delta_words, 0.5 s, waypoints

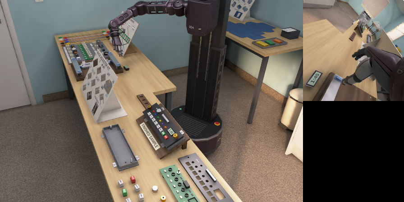R -234 784 1815, 0 100 -6, 33 -5 -94, 70, tips 12 -1 105, 20 81 106, 5 80 106, -9 33 55, -18 33 50. Base. Camera 1707, 0 55 83, 100 0 0

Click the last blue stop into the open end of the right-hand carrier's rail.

R right 46 up 40 near 22 tipaway 0 open 11t500491499i500507498m500509499l500500500 B500500500
